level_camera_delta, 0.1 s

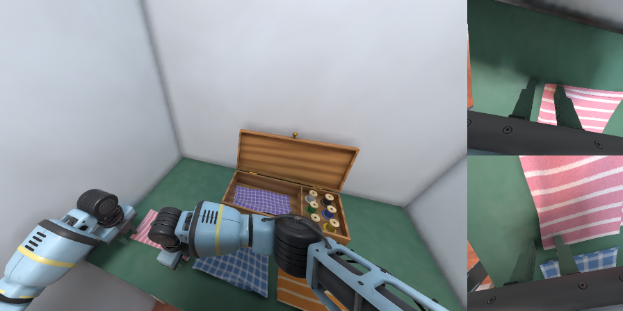R -166 591 203, 1 100 1, 32 -1 95, 29. L -387 593 271, 1 100 1, 33 -1 95, 28. Base. Head 0 38. Camera 609, 0 62 79, 100 0 0

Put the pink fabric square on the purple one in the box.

R500502500 L500502500 B500500500 E499500
